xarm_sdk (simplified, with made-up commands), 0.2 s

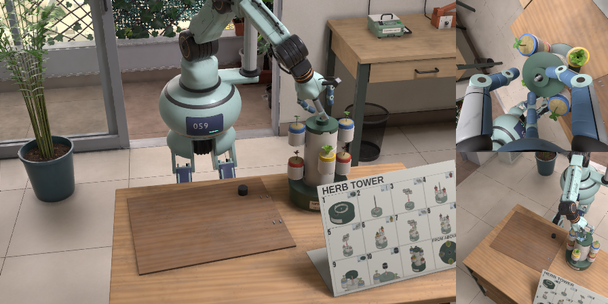R 516 318 330, -20 47 -86, 35 -79 -51, 52, tips 0 -32 146, 30 17 147, -30 17 147. Base. Camera 2030 -200 1142, -85 12 -52, 16 99 -2
arm.set_servo_cartesian([516.5, 317.9, 329.9, -149.2, -0.7, 23.5])
arm.set_gripper_position(309)
arm.move_thumb(0.0, -32.4, 146.1)
arm.move_index(30.2, 16.8, 146.7)
arm.move_middle(-30.2, 16.8, 146.9)
base.move(0.0, 0.0, 0.0)

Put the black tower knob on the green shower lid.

arm.set_servo_cartesian([503.6, 292.8, 348.2, -151.9, -5.4, 31.9])
arm.set_gripper_position(306)
arm.move_thumb(0.0, -33.3, 147.1)
arm.move_index(29.8, 16.6, 146.6)
arm.move_middle(-28.4, 16.9, 147.0)
base.move(0.0, -0.2, 0.0)
